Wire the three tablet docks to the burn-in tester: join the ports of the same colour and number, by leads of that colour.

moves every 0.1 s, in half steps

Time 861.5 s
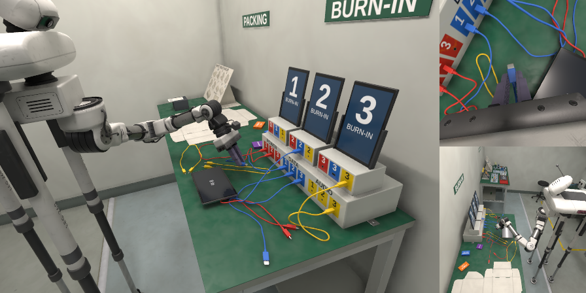C526 R510617452544587476452500412014e410598506

R557432570500410500500e547446505
R566450580500412500500e557450497
R573470581500420500500e563458490
R575484572501434498500e561466485
R568498553501460498500e552478483
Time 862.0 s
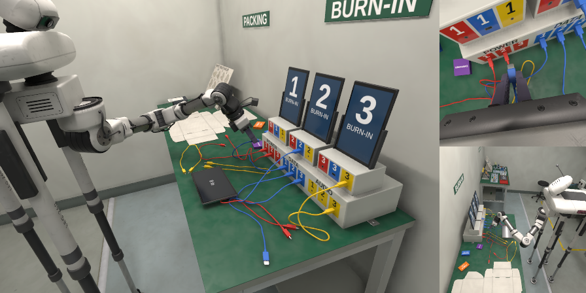C526 R526605471549587511522500403014e424586505

R552504535500484500500e533488488
R530506517500496500500
R511502506
hold
hold
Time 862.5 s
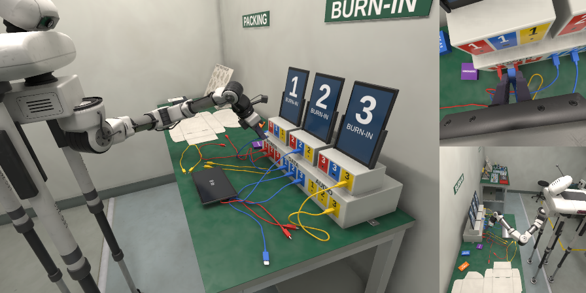C526 R534605476548587515530500405014e429584504

hold
R512496505501500498500
R525490507
R529492508
R528498507
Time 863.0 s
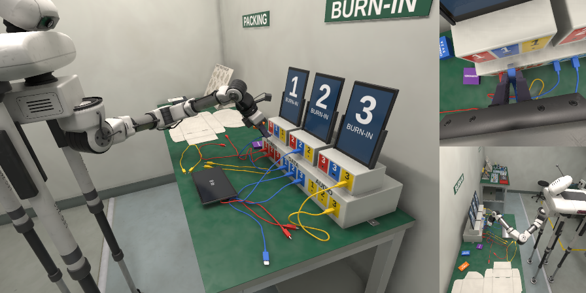C526 R538604477548586515530500405014e432583503

R525500507
R519498505
R515498504501500498500
R512500505
R512500505
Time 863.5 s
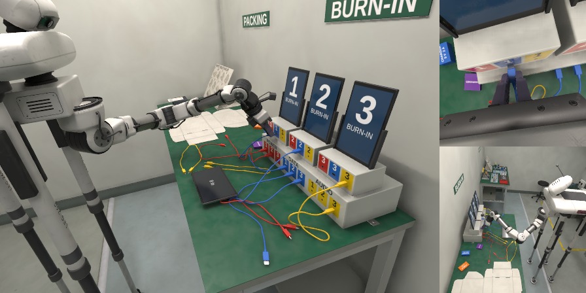C526 R542604479549586515530500405014e435582501

R512500505
R513500503
R515500504
R516500506
R516500506
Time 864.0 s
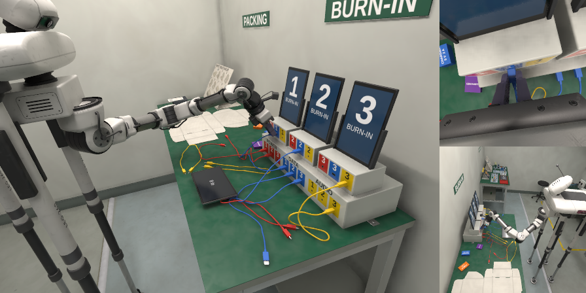C526 R544604479548587515530500405014e436582500

R519500505
R522502508
R522502508e504496498
Re499494502
hold
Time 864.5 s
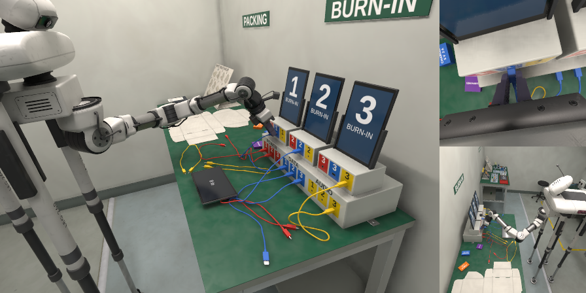C526 R544603479546588515530500405014e437580500

hold
R510502503
R500502500
R497502500
hold
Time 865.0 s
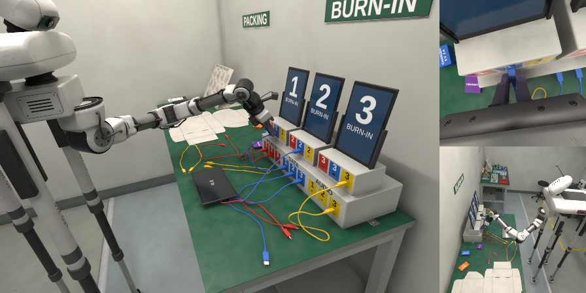C526 R544604479549586516530500405014e436581501

R498500499
hold
R498500499499500502510
hold
hold
hold
